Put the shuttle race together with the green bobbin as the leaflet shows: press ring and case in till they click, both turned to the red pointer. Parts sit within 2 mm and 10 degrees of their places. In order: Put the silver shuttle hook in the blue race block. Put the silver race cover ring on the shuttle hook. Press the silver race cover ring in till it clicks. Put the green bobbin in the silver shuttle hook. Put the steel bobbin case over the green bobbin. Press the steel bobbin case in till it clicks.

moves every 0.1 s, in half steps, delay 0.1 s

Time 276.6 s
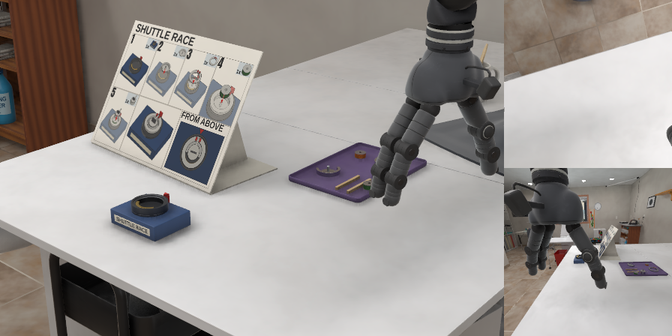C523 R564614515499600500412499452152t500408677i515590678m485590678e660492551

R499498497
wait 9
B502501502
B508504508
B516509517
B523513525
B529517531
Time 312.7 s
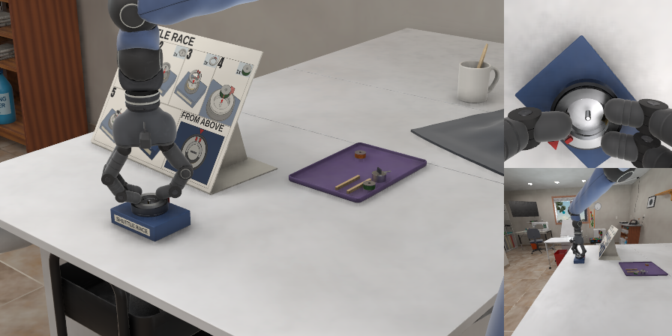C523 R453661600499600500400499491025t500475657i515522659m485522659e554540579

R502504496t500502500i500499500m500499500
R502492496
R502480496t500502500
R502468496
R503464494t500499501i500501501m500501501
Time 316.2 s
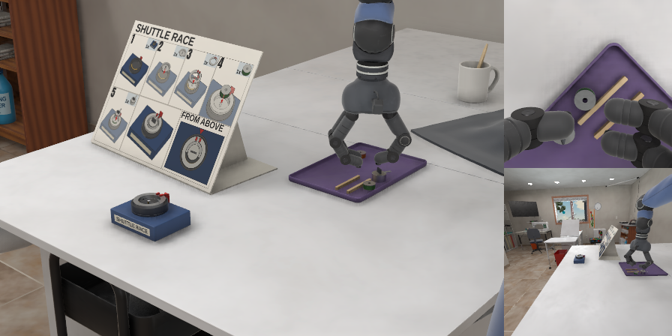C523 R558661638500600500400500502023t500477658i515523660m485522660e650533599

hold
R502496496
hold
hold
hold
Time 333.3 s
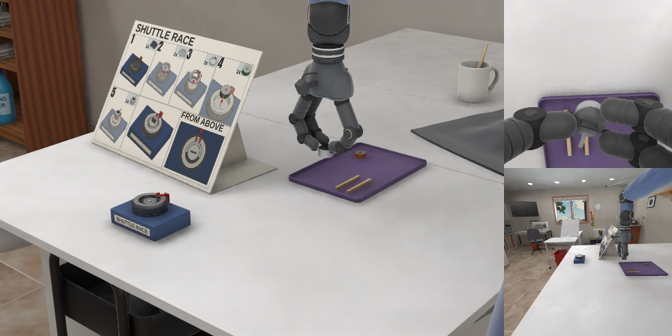C523 R533649630500600500431500573018t500479658i515519660m485520660e634529600

R404498450500488500500e411502498
R404498450500488500500e407496494
R401496452501488501500
R403496454501488501500
R403494457499488501500
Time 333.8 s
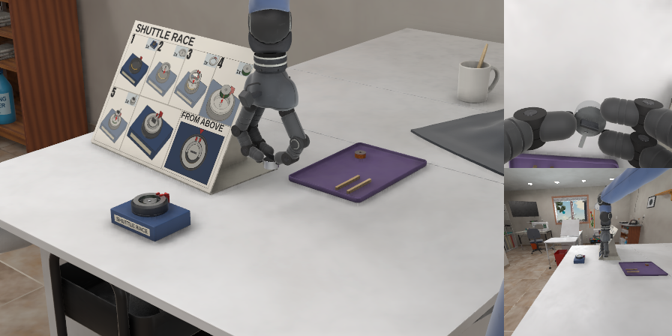C523 R506650616500600500423500564018t500479658i515519660m485520660e610529599

R401496458499486501500e402504479
R398498461501486501500e395488472
R397496465501488501500e388482465
R397496465501488501500e390492460
R398496466501488501500e395502458
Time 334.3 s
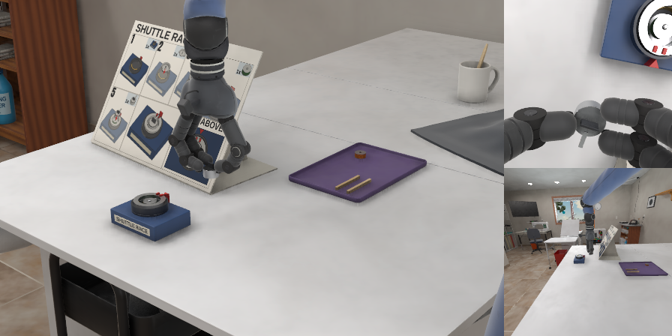C523 R478650606500600499416501554018t500479658i515519660m485520660e582526592

R402498468501488501500
R415502473501490501500
R432514476501492501500
R455522484501494501500
R478524491
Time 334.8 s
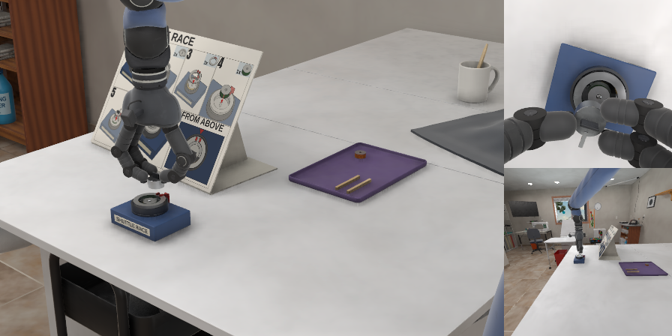C523 R455652600500600500411501546018t500479658i515519660m485520660e558528581

R493514495
R499504496
hold
R502496496
hold
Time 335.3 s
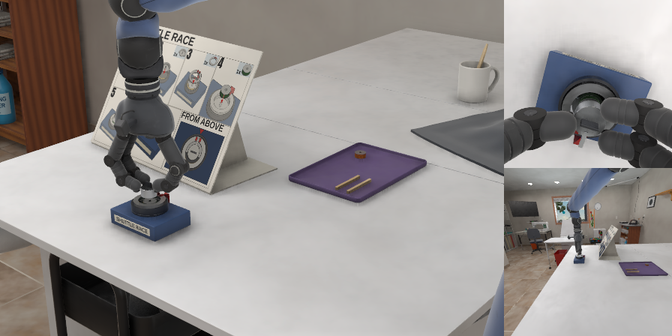C523 R453655599500600500411500546018t500479658i515519660m485520660e555531579

hold
R500502497500498500500
R501508499
R500510497
R500508497
R502506496
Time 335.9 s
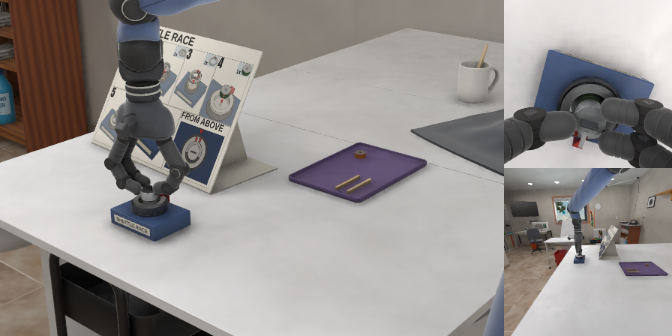C523 R453657599500600500411500545018t500479658i515519660m485520660e554533579

R502508496
R500508497
R500508497
hold
Rt500504499i500495498
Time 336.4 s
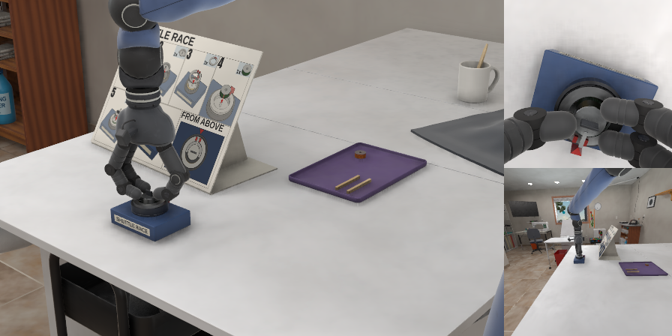C523 R453660599500600500411500545018t500479658i515519660m485520660e554534579

hold
hold
Rt500502499i500498499m500498499
Rt500500499i500501500m500501500
Rt500499499i500502500m500502500
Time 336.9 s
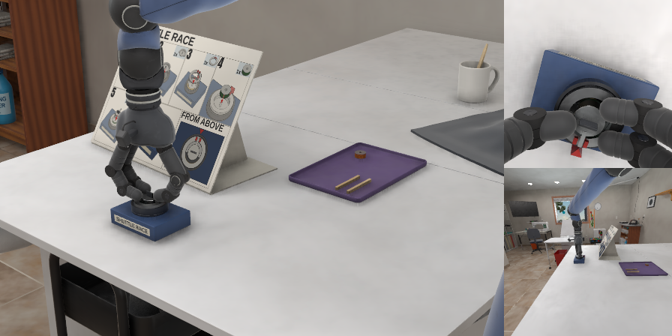C523 R453660599500600500411500545018t500478659i515519660m485520660e554535579

Rt500497499i500504500m500504500
Rt500496500i500504500
hold
Rt500499500
hold
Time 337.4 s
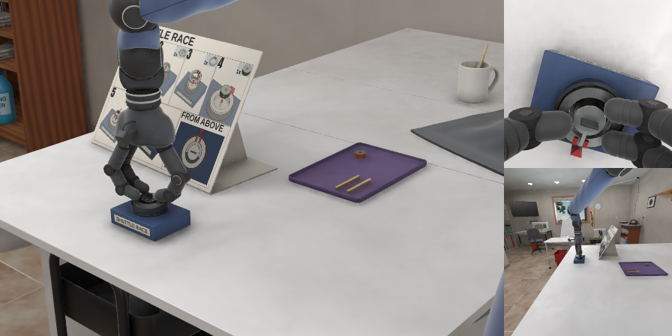C523 R453660599500600500411500545026t500475659i515523660m485524660e554535579

R502492496
R502486496
R500478497t500506500i500495500m500495500
R496476498e486490491
R491480503i500495500
R486488505t500499500i500499500m500499500
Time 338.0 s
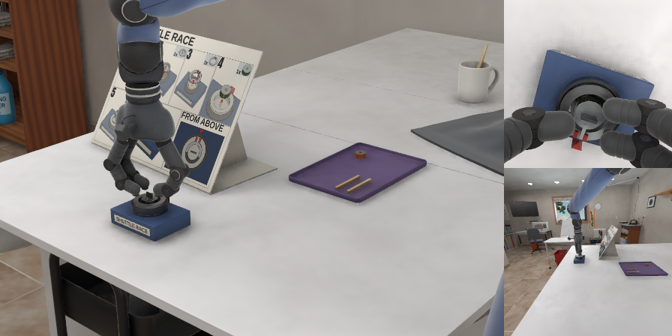C523 R453657599500600500411500545019t500479658i515520660m485520660e554532579

R487496504t500500499i500498499m500499499
R491498503t500498500i500499500m500499500
R496500501t500501499i500498499m500498499
R499504499t500502501i500499501m500498501
R500506497t500502500i500499500m500499500
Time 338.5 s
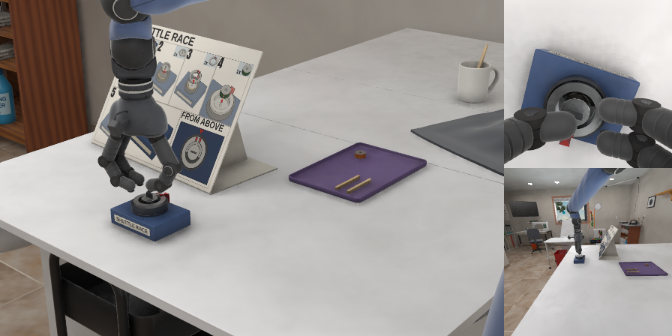C523 R450656601500600500411500545016t500479658i515517660m485518659e551532577

R502506496m500500501
R502508496t500501500
R500512497t500500501
R499514496t500500502
R499518496
